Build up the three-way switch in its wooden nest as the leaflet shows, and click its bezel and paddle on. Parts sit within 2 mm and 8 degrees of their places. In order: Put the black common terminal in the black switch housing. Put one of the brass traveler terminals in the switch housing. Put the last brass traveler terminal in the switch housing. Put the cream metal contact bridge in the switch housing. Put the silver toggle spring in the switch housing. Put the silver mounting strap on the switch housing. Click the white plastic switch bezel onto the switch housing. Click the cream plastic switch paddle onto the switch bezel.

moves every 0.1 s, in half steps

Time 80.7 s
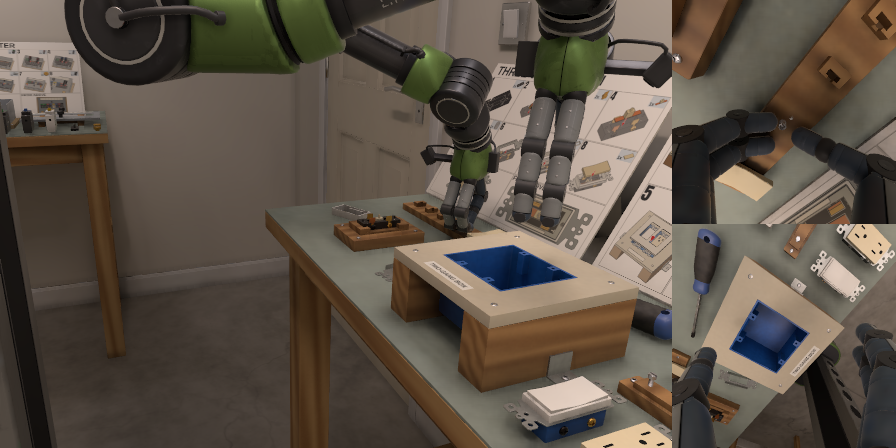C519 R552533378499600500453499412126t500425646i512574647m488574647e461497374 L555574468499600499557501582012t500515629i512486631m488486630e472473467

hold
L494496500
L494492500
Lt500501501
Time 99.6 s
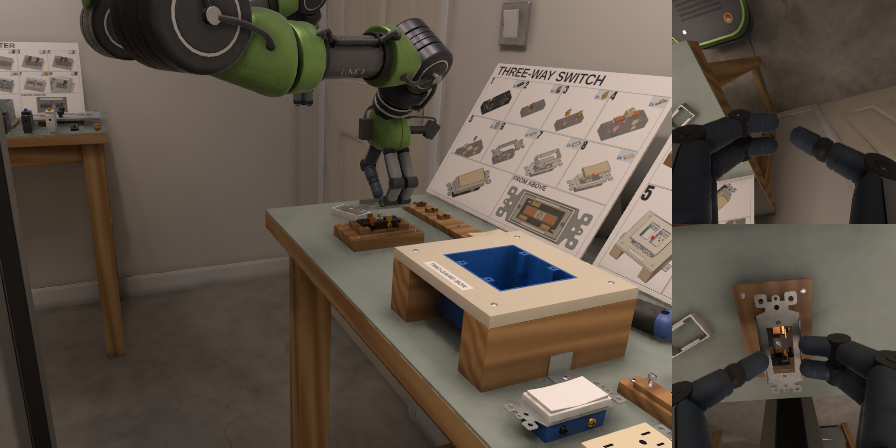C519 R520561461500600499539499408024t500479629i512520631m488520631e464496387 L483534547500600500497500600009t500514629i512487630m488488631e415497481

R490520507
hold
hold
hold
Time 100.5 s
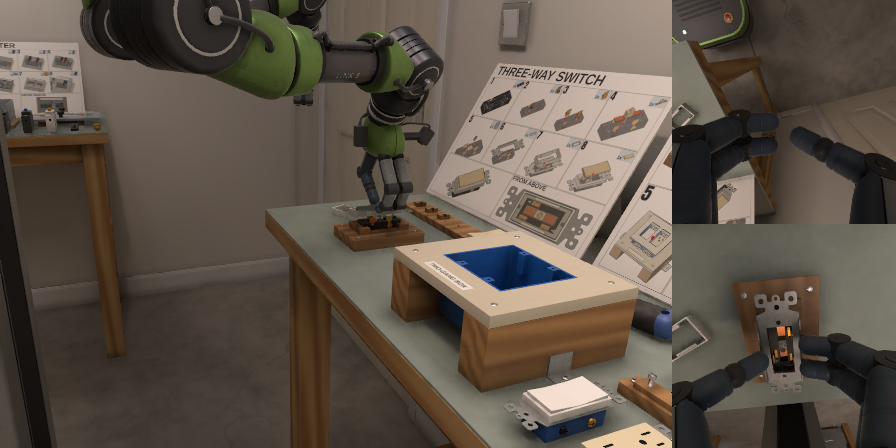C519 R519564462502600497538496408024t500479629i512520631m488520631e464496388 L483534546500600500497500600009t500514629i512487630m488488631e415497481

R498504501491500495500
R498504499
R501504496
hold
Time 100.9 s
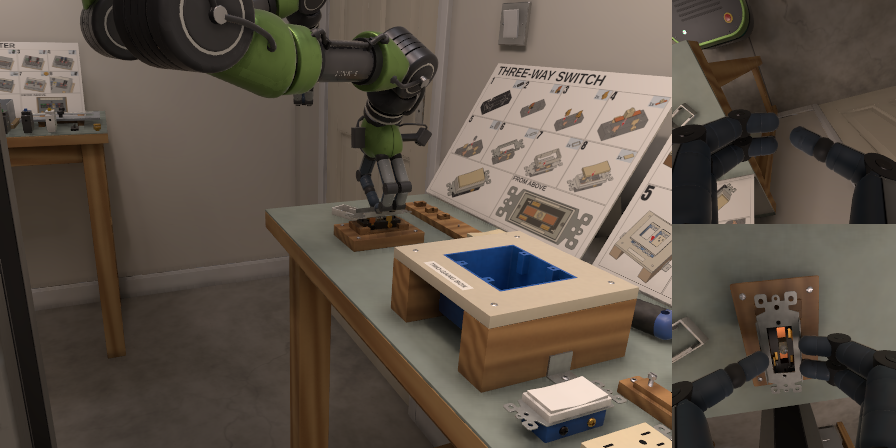C519 R519565462504600492538491408024t500479629i512520631m488520631e464496389 L483534547500600500497500600009t500514629i512487630m488488631e415497481

R502502494502500501500
R500500494504500501500
R500502494507500504500
R499502496513500506500
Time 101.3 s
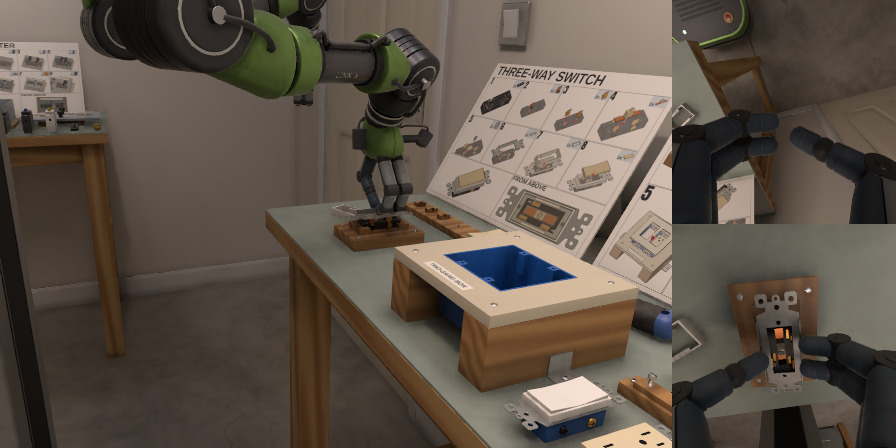C519 R519565462503600493538492408024t500479629i512520631m488520631e464496388 L483534547500600500497500600009t500514629i512487630m488488631e415497481

R499502498515500506500
R499502498513500506500
hold
R499500498506500502500
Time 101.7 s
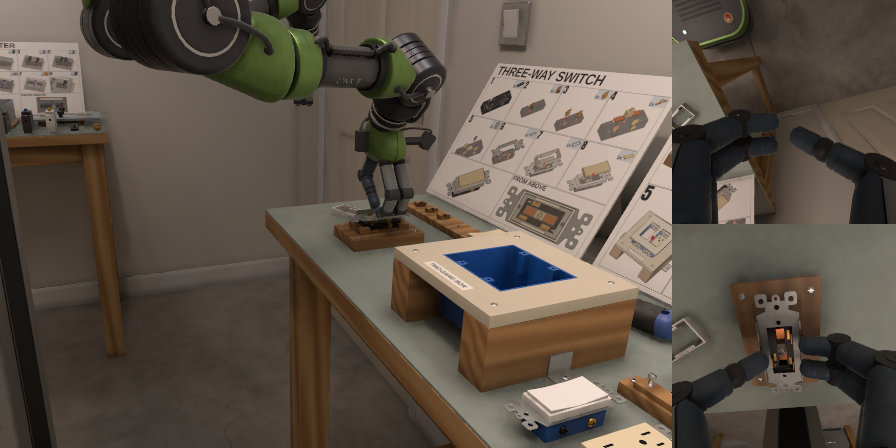C519 R519566462500600500538500408024t500479629i512520631m488520631e464496387 L483534546500600500497500600009t500514629i512487630m488488631e415497481

R498500499
hold
hold
hold
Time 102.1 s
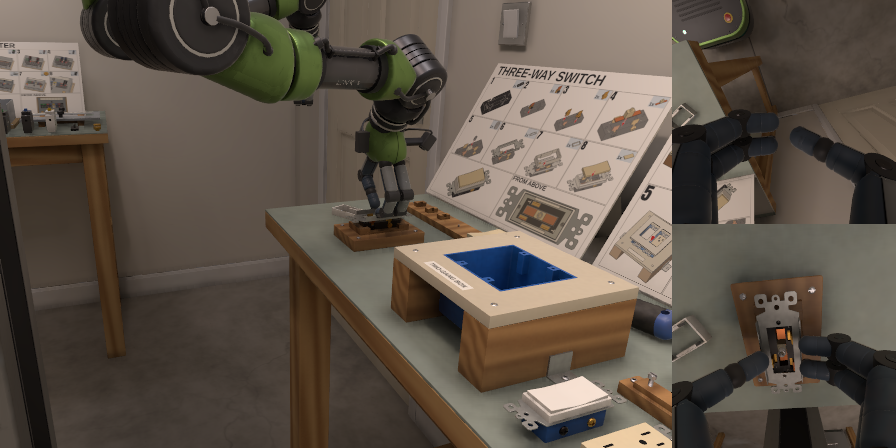C519 R519566462500600501538501408024t500479629i512520631m488520631e464496387 L483534547500600500497500600009t500514629i512487630m488488631e415497481

hold
R499500498498500501500
R499502498
R498504499
R498506499500500500500
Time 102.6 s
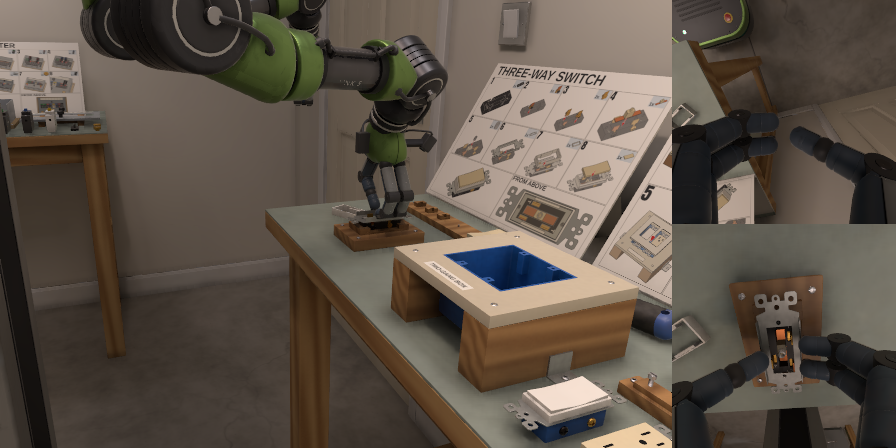C519 R519567462499600500538500408024t500479629i512520631m488520631e464496387 L483534547500600500497500600009t500514629i512487630m488488631e415497481

hold
R499504498
hold
hold
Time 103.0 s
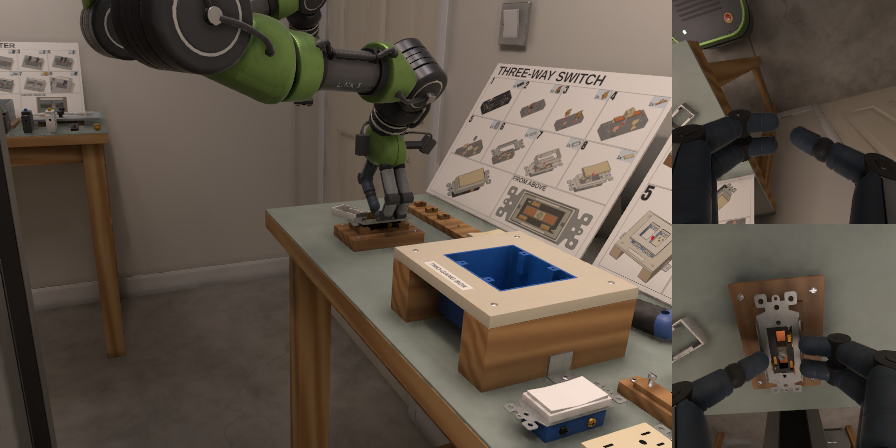C519 R519567462500600500538501408024t500479629i512520631m488520631e464496387 L483534547500600500497500600009t500514629i512487630m488488631e415497481

hold
Rt500507496i500495498m500494498
Rt500502499i500498500m500498500
Rt500499500i500501500m500501500
Rt500498500i500502500m500502500
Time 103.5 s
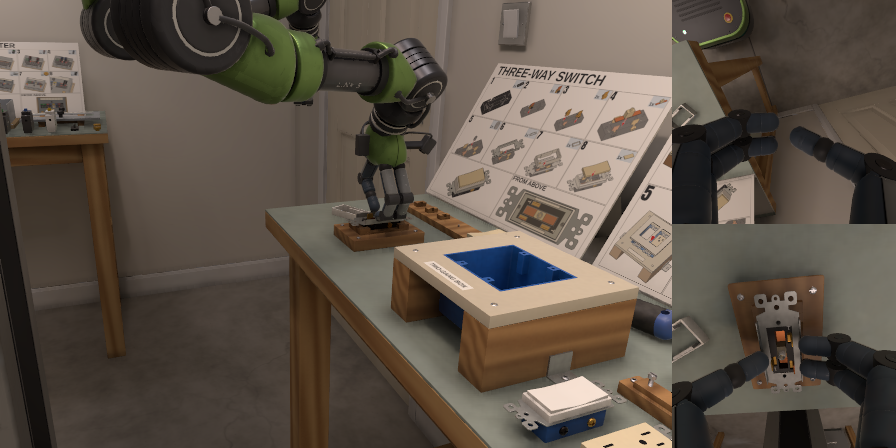C519 R519567462500600500538501408025t500478629i512520631m488520631e464496387 L483534547500600500497500600009t500514629i512487630m488488631e415497481

Rt500496500i500504500m500504500
Rt500495500i500505500m500505500
Rt500492501i500507500m500507500
hold
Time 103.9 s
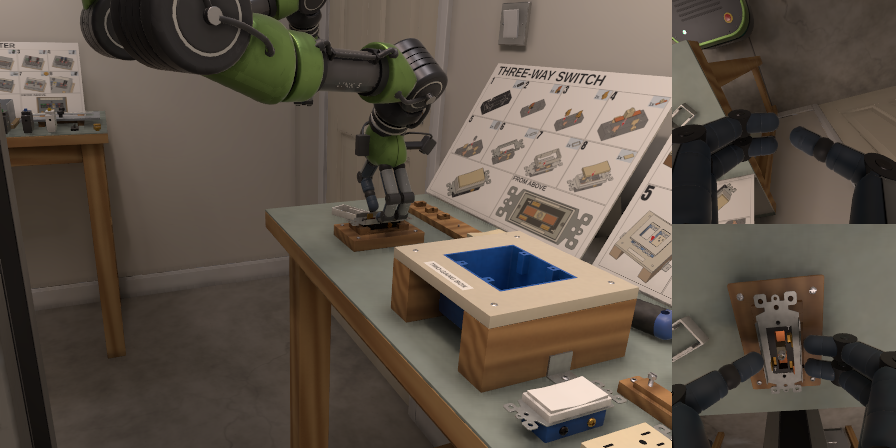C519 R519567462500600500538501408035t500473629i512526631m488526631e464496387 L483534547500600500497500600009t500514629i512487630m488488631e415497481

Rt500497500
hold
hold
hold
R498488499 Lt500509500i500492500m500491500
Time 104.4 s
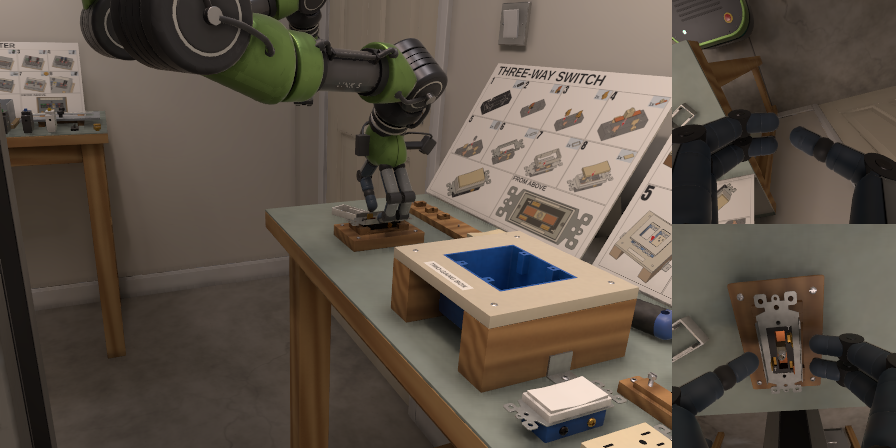C519 R519567462500600500538501408042t500470629i512529631m488529631e464496387 L483534547500600500497500600010t500514629i512487630m488488631e415497481

R498480499 L499498496t500517500i500484500m500483500
R499472498 L505490483500504500500
R499466498 L512482466502510501500
R499456498500498500500 L522480442502520501500t500503500i500496500
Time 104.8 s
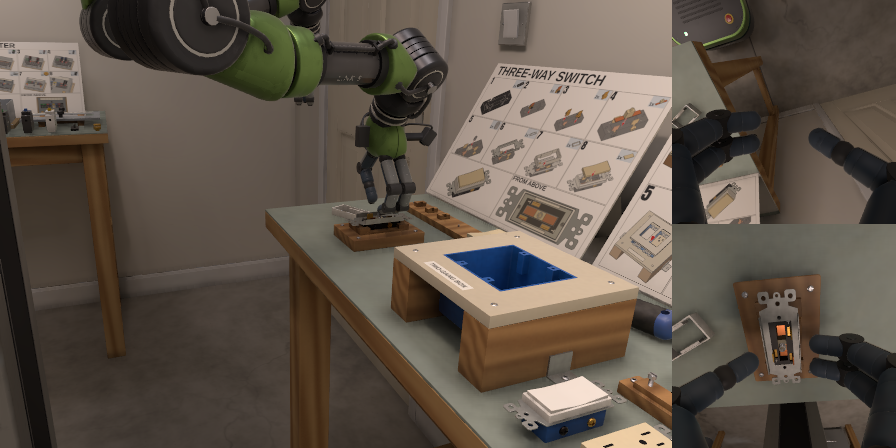C519 R519563462500600500539501408042t500470629i512529631m488529631e464496387 L485533544500600501500499600041t500530629i512472630m488472631e414497480

R499444496502496501500 L533484420501528498500
R500428494504496501500 L543490400501536498500
R503414488506496502500 L551494383499542498500
R507396481508498502500 L557496371499546498500
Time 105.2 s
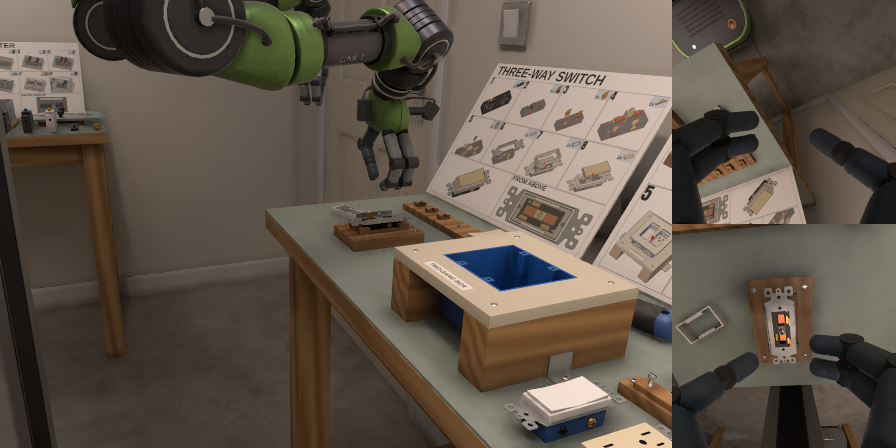C519 R519554461499600502540502408042t500470629i512529631m488529631e463496386 L490531531500600501515499599042t500530629i512471630m488471631e411498478

R513386468508500502500 L562498361499550496500
R523386446506504502500 L563504356498554493500
R535398420504510501500 L566514354498554491500
R545424390499520502500 L559542365497552495500
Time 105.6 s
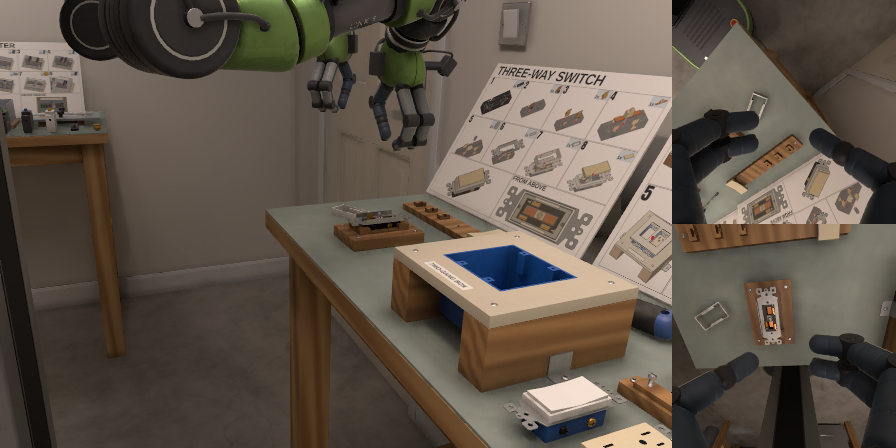C519 R523535453499600506538506408042t500470629i512529631m488529631e462496383 L502532507503600501545498589042t500530629i512471630m488471631e409498477

R552452365495528503500 L548572380498546499500
R557476348491534504500 L534602408499538504500
R562490339491538504500 L523618434498532506500
R562496337491542502500 L512620458499524504500
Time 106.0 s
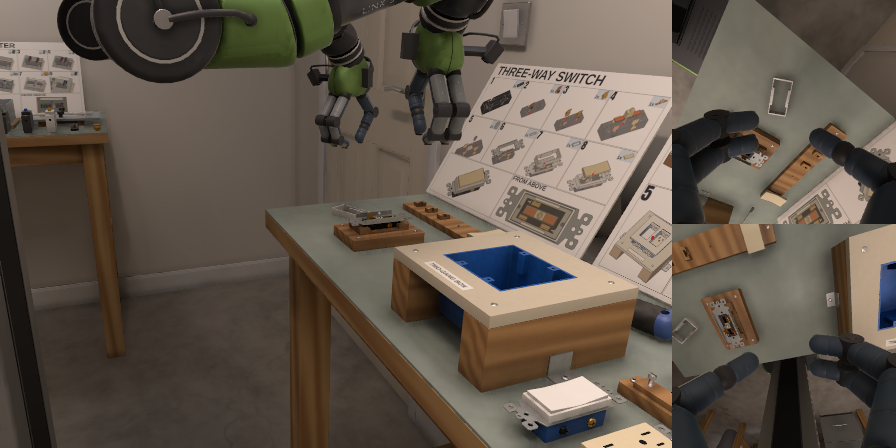C519 R533531430498600504521504402042t500470629i512529631m488529631e460497379 L507547493501600500562499578042t500530629i512471630m488471631e409498478

R564500339492544500500 L507614475499518504500
R561502343492546500500 L502600486499514502500
R559502348494544498500 L502582494500510500500
R555500355494542498500 L501564498
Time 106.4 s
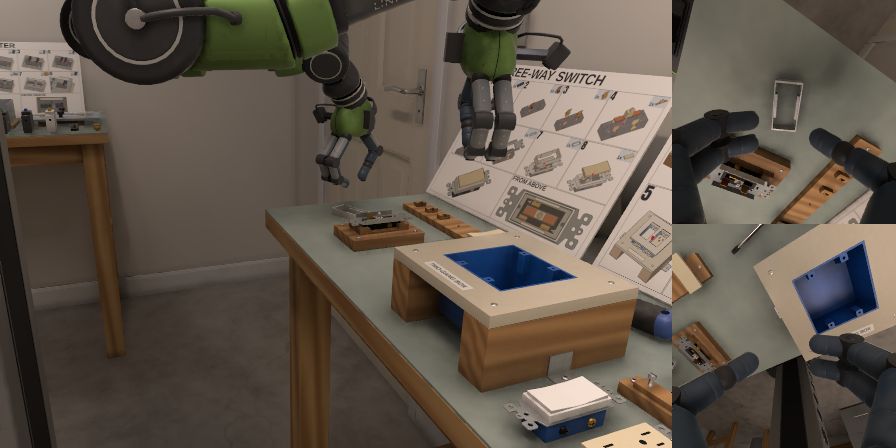C519 R542531406498600502497502400042t500470629i512529631m488529631e460497376 L508563491499600500568500573042t500530629i512471631m488471631e410498478

R552500365495540496500 L500546500
R547504378495536496500 L498528501
R541508391497532497500
R533514412499526498500
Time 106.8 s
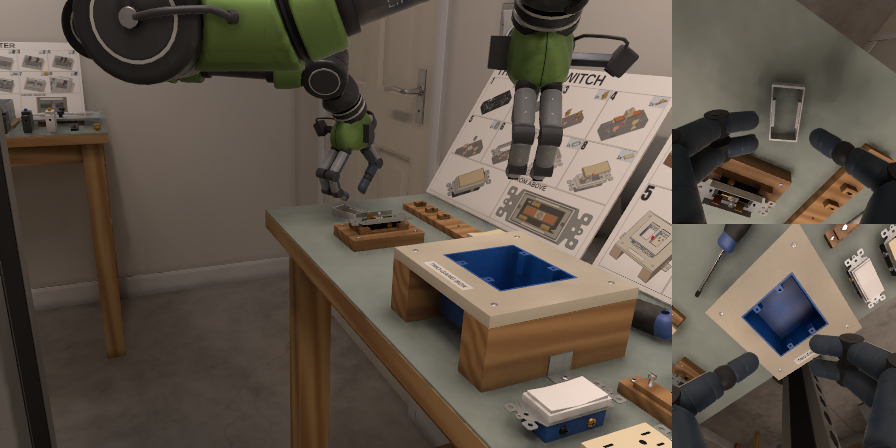C519 R549532387499600501478500402042t500470629i512529631m488529631e462497375 L508567491500600500569500573042t500530629i512471630m488471631e411498478

R526518430499522498500
R514516456
R506508477498508499500
hold
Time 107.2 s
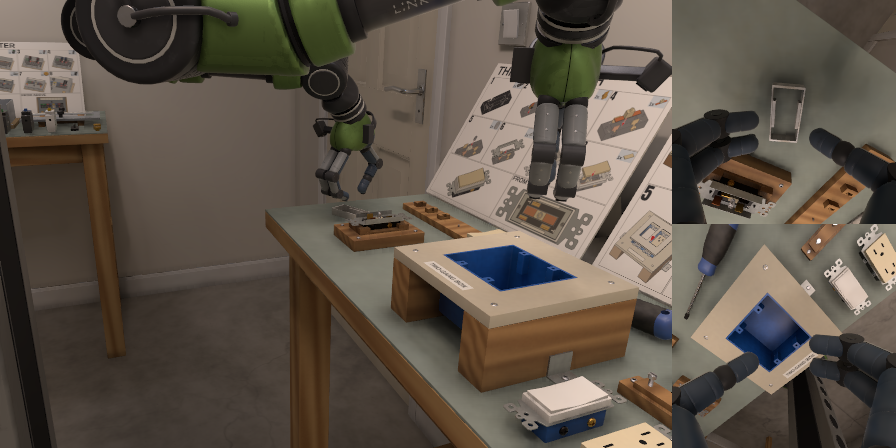C519 R552534380500600500471500404042t500470629i512529631m488529631e463497374 L508568491500600500569500573042t500530629i512471631m488471631e411498478

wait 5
R498498501
hold
hold
L499512502
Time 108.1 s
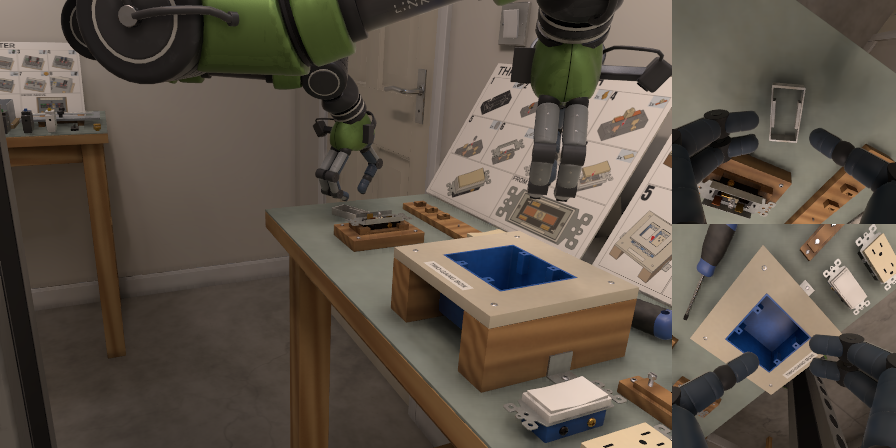C519 R552534380500600500471500404042t500470629i512529631m488529631e463497374 L508568491500600500569500573042t500530629i512471631m488471631e411498478

L499524502
R498500501 L499532502
L498532499
L498528499
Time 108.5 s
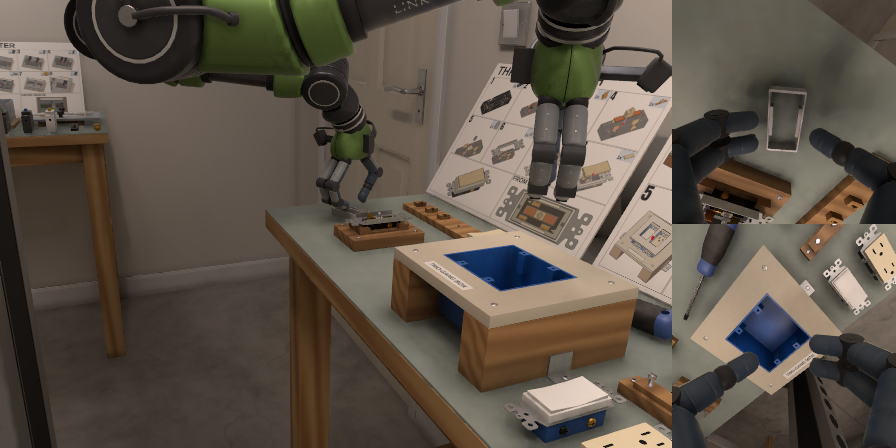C519 R552534380500600500471500404042t500470629i512529631m488529631e463497374 L508572491500600500569500573042t500530629i512471630m488471631e412498478

L498522499
L498514501
L498510501
hold
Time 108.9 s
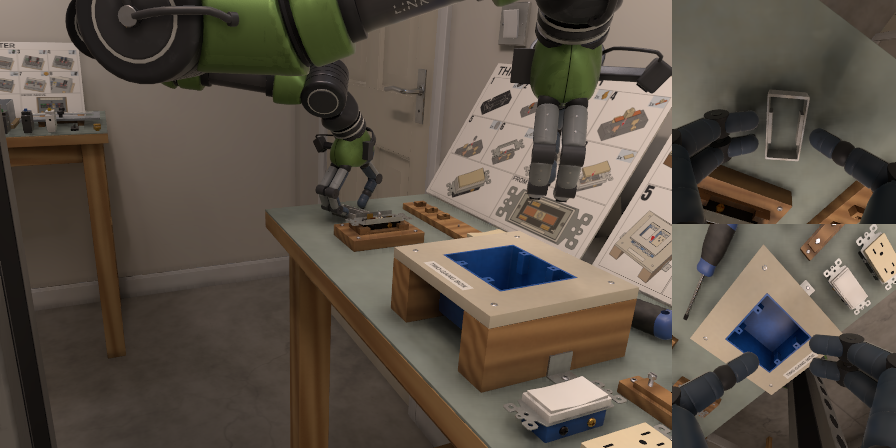C519 R552534380500600500471500404042t500470629i512529631m488529631e463497374 L508575491500600500569500573042t500530629i512471631m488471631e412498478

L498502499
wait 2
Lt500492500i500508500m500509500
Lt500488500i500512500m500512500
Lt500488500i500512500m500512500
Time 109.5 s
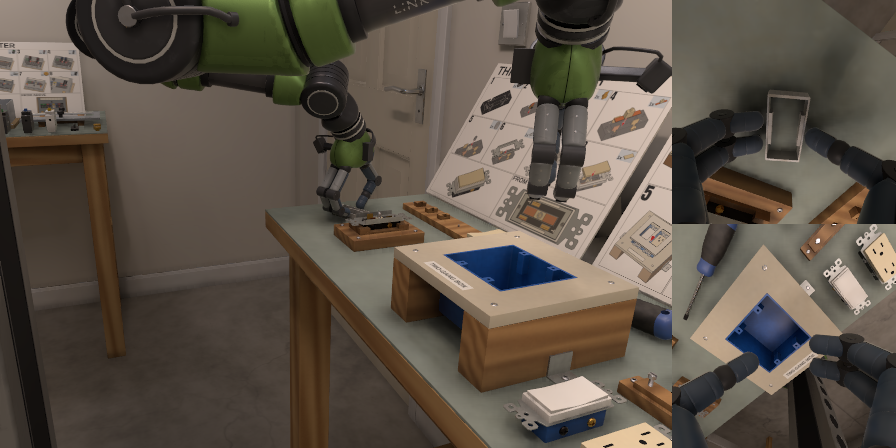C519 R552534380500600500471500404042t500470629i512529631m488529631e463497374 L508575491500600500569500573029t500524630i512477631m488477631e412498478

Lt500491500i500512500m500512500
Lt500497498i500502498m500502498
hold
Lt500498497m500501497
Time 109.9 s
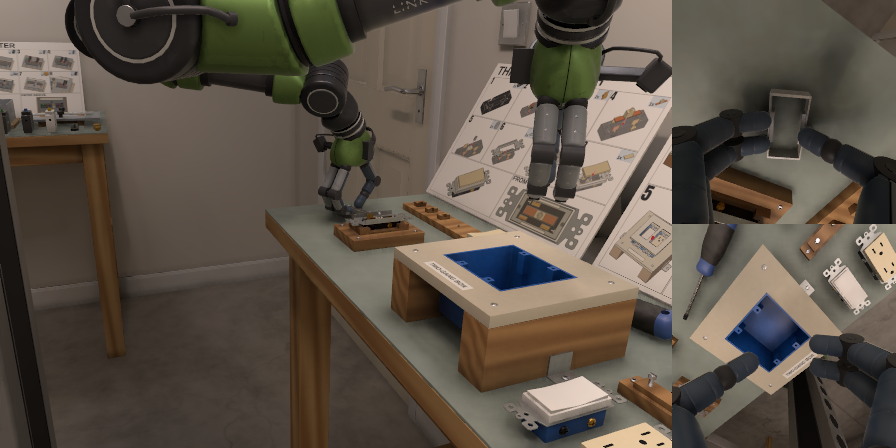C519 R552534380500600500471500404042t500470629i512529631m488529631e463497374 L508574491500600500569500573022t500520630i512481631m488481632e412497478

Lt500494498i500505499m500505499
Li500506499m500506499
Lt500493498m500507498
Lt500492497i500507498
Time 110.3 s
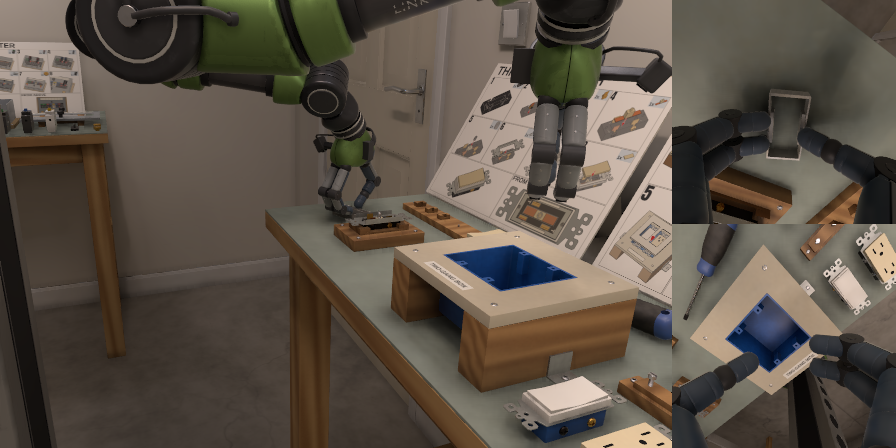C519 R552534380500600500471500404042t500470629i512529631m488529631e463497374 L508575491500600500569500573022t500520629i512481631m488481631e412497478

Lm500507497
Lt500491496i500507497m500508497
L498498501
L496488501t500490496i500508497
L496474501499492502500
L496458499501478504500t500489494i500509496m500509496
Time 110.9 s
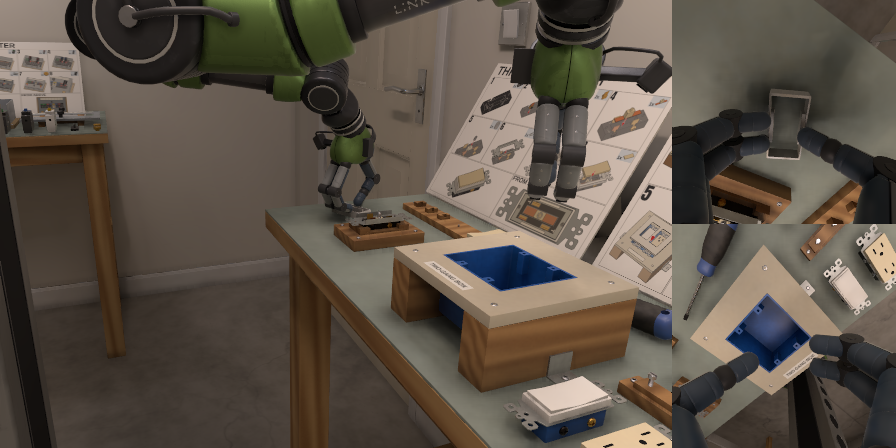C519 R552534380500600500471500404042t500470629i512529631m488529631e463497374 L508573491500600500567500574022t500520630i512481631m488481631e412498478

L500446492500460506500
L510434480498440506500t500488494m500510496
L519432462497424503500
L527436441495414503500
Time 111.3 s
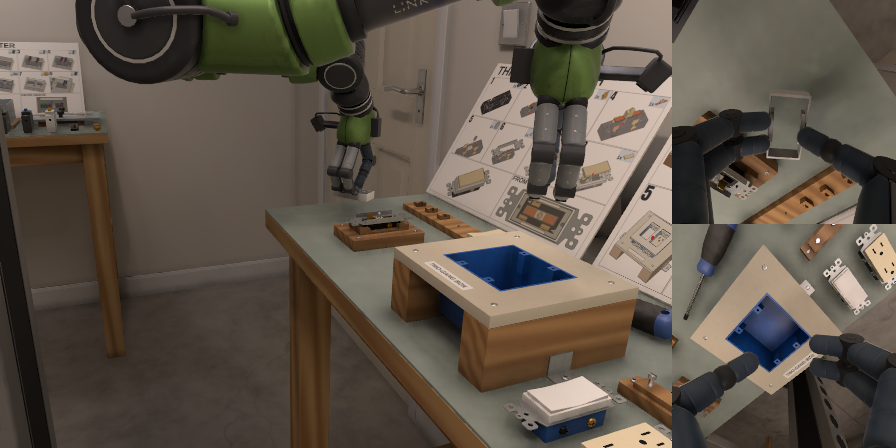C519 R552534380500600500471500404042t500470629i512529631m488529631e463497374 L510563487498600498541503591022t500520630i512481631m488481631e417497477

L530448421496410501500
L532466407498408501500
L532480401500412500500
L531494403504418499500
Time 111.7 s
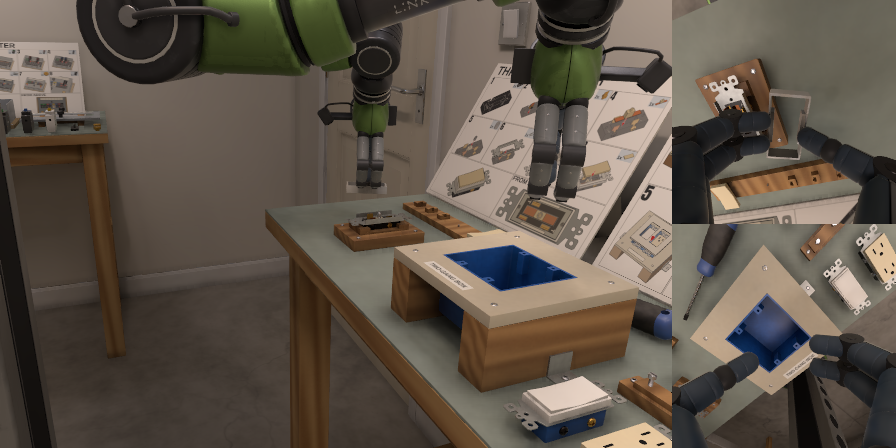C519 R552534380500600500471500404042t500470629i512529631m488529631e463497374 L515558474499600496494504600022t500520630i512481631m488481631e430495474

L528504414506430500500
L521514431508442500500
L515520452506458502500
L508524473
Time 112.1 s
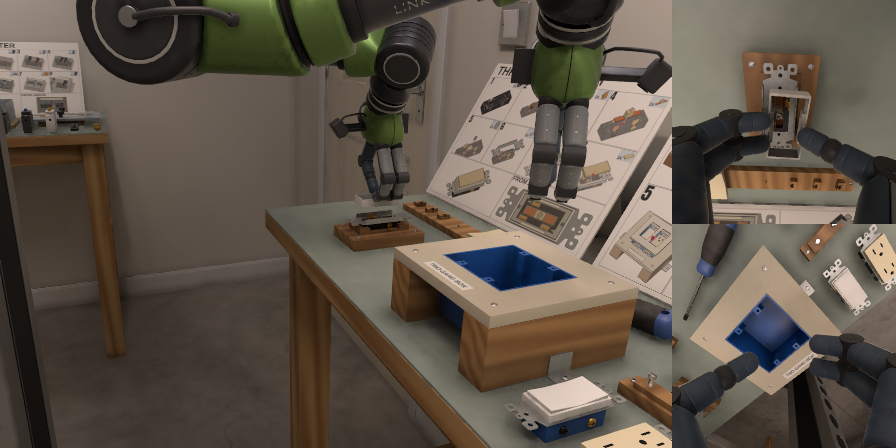C519 R552534380500600500471500404042t500470629i512529631m488529631e463497374 L518560464500600500467500594022t500520630i512481631m488481631e441492469

L503522488500488500500
hold
L498506499
hold
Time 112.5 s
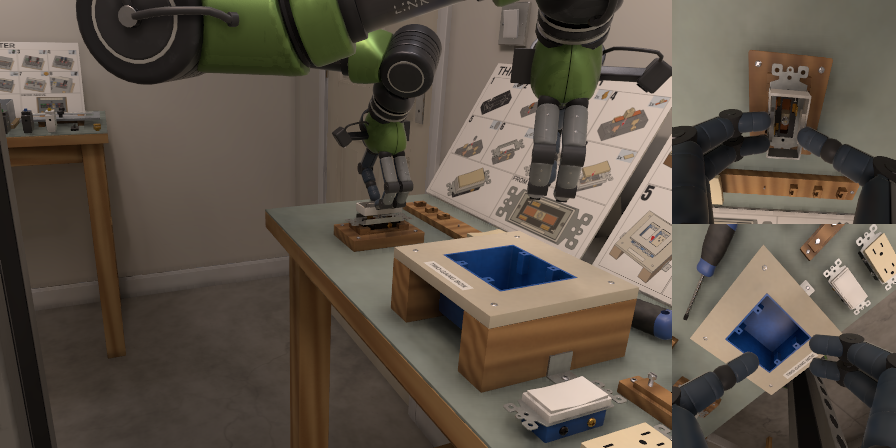C519 R552534380500600500471500404042t500470629i512529631m488529631e463497374 L519563462500600500462500592022t500520630i512481631m488481631e444491468

hold
L498500499502500501500
L500500500504500501500
L500502500
L498504499
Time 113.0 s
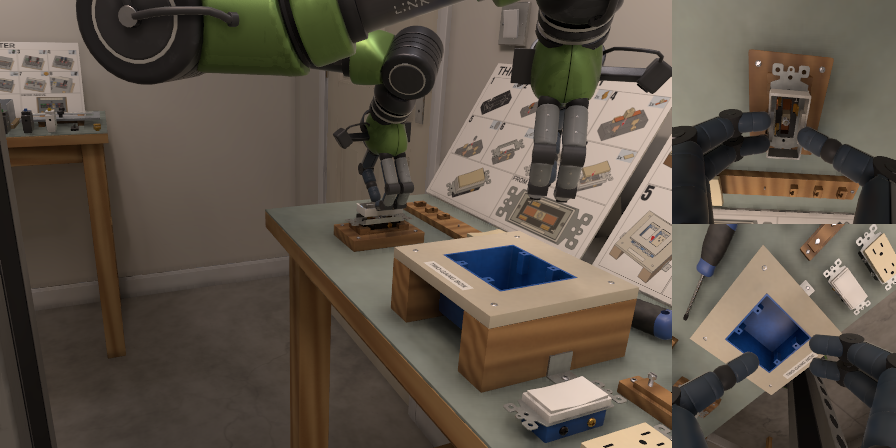C519 R552534380500600500471500404042t500470629i512529631m488529631e463497374 L519563462499600501462498592022t500520630i512481631m488481631e444491468

L498506499
L498506501
L498506501
L498506501
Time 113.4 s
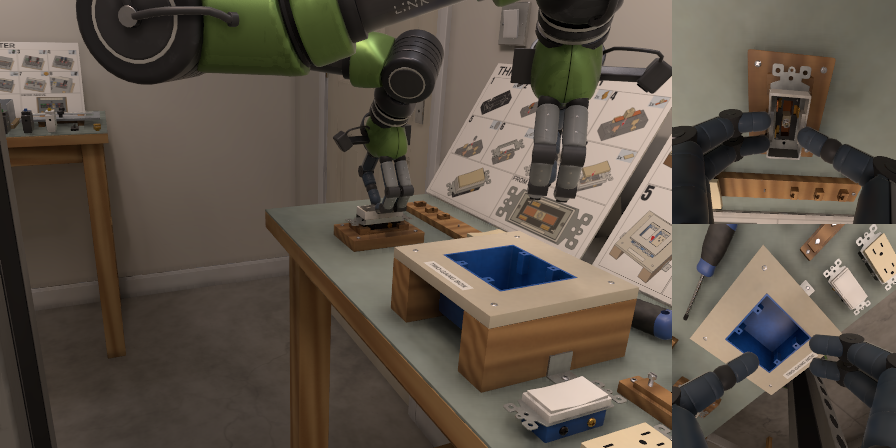C519 R552534380500600500471500404042t500470629i512529631m488529631e463497374 L519564462500600502462498592022t500520630i512481631m488481631e445490468

L498506501
hold
L498502501
hold
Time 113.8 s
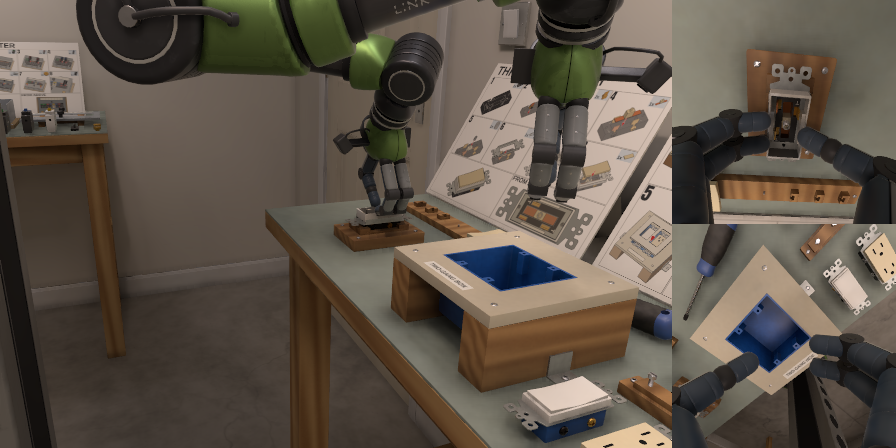C519 R552534380500600500471500404042t500470629i512529631m488529631e463497374 L519565462499600502462498592022t500520630i512481631m488481631e445490468

hold
L498504501
L498508501
L498512501
L498514501
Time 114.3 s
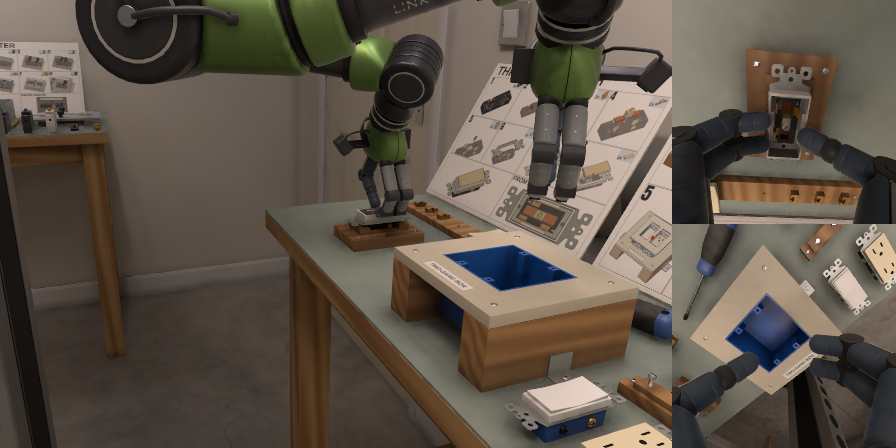C519 R552534380500600500471500404042t500470629i512529631m488529631e463497374 L519566462500600502462498592022t500520630i512481631m488481631e445490468

R498498501 L498516501
L498518501
L498518501
hold
L498510501
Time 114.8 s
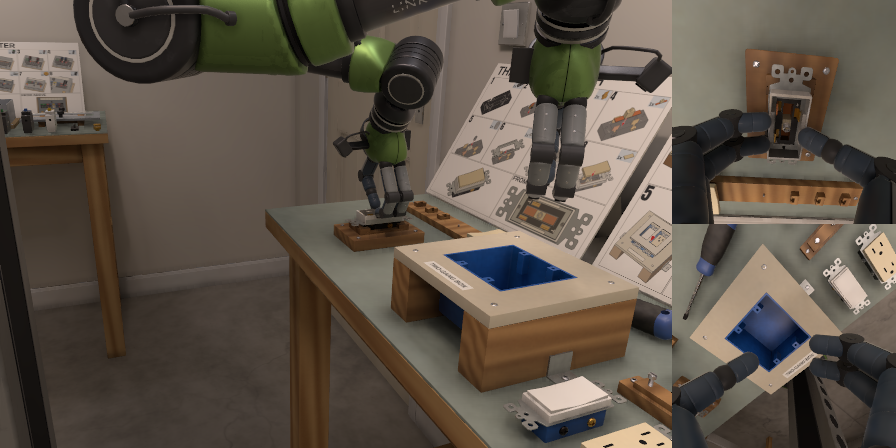C519 R552534380500600500471500404042t500470629i512529631m488529631e463497374 L519566462500600502462498592022t500521629i512481630m488481631e446490467

L498502501
L498496501
L498492501
hold
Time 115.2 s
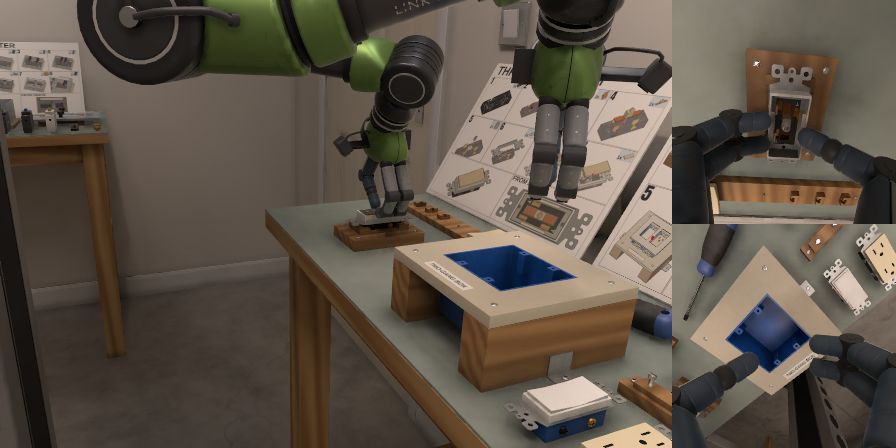C519 R552534380500600500471500404042t500470629i512529631m488529631e463497374 L519566462499600502462498592022t500520630i512481631m488481631e445490468

hold
L496494501
hold
hold
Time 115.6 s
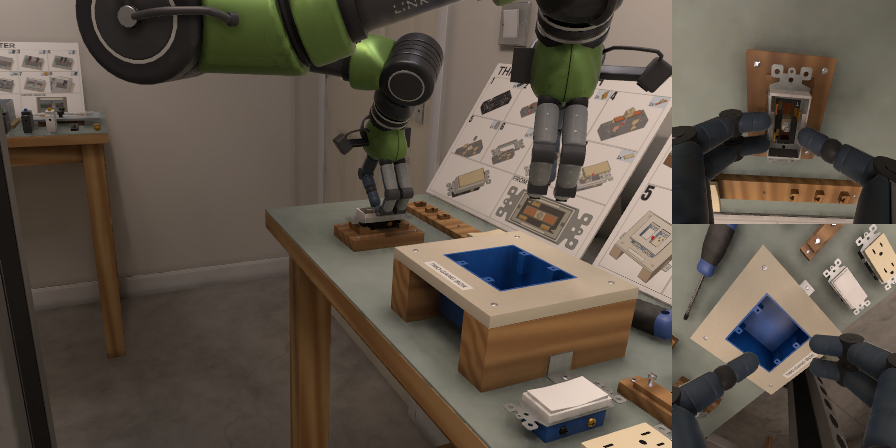C519 R552534380500600500471500404042t500470629i512529631m488529631e463497374 L519565462500600502462498592022t500520630i512481631m488481631e445490468

hold
L498502501
L498506501
hold
hold
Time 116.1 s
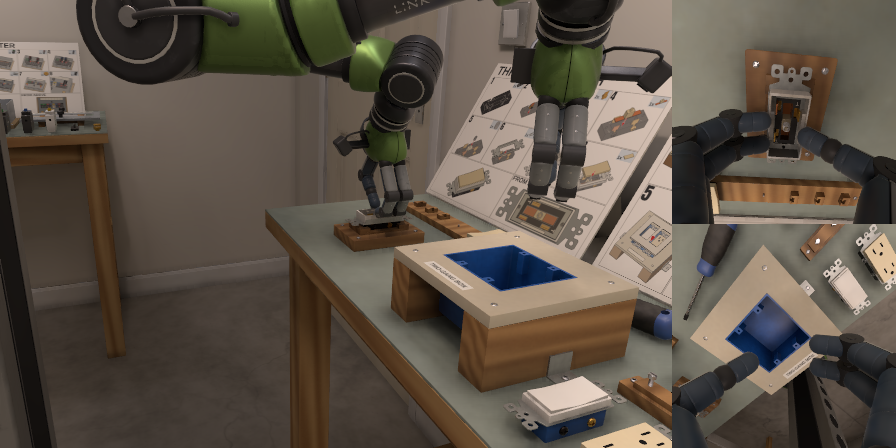C519 R552534380500600500471500404042t500470629i512529631m488529631e463497374 L519566462499600502462498592022t500520630i512481631m488481631e445490468

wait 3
Lt500491496i500507497m500508497
Lt500497499i500503499m500503499
Lt500501500i500499500m500499500
Lt500502500i500497500m500498500
Lt500504500i500496500m500496500
Lt500505500i500495500m500495500
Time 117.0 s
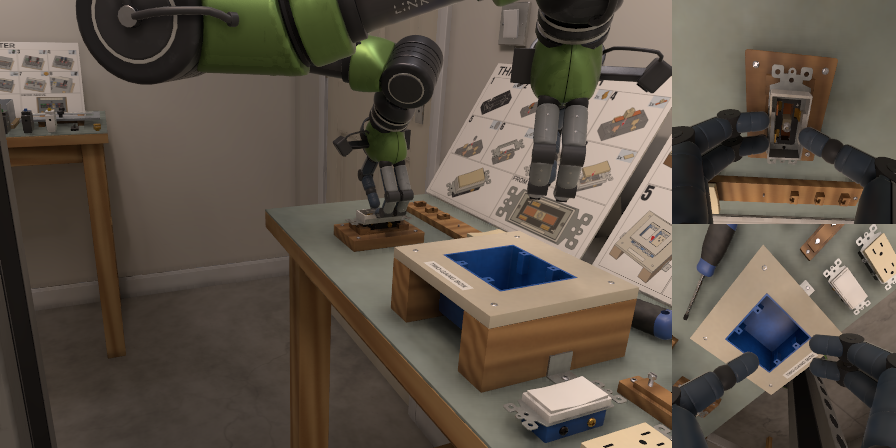C519 R552534380500600500471500404042t500470629i512529631m488529631e463497374 L519566462500600502462498592024t500521630i512480631m488480631e445490468

Lt500509500i500493500m500492500
Lt500508500
Lt500504500i500497500m500497500
Lt500499500m500499499
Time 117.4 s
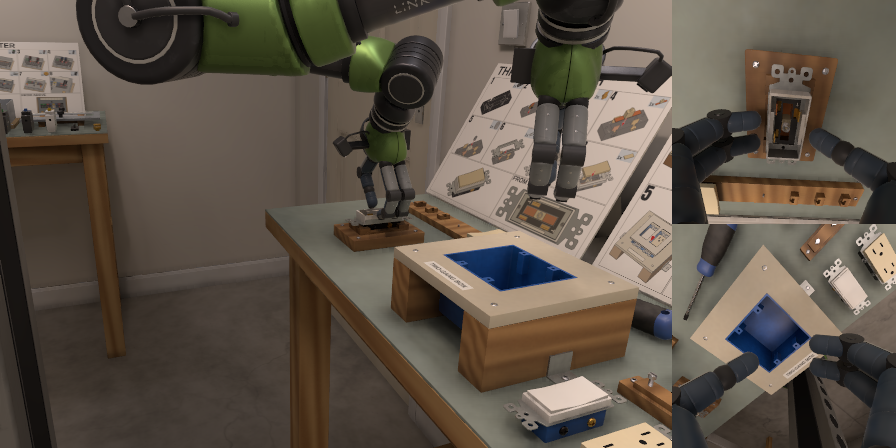C519 R552534380500600500471500404042t500470629i512529631m488529631e463497374 L519566462499600502462498592039t500529630i512473631m488472631e445490468

Lt500498500
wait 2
R500490516500494500500t500501499i500499499m500498499 L498490499
R501482534500486500500t500504499i500496499m500496499 L498480499
R504480559500476500500t500501500i500499500m500498500 L498472501
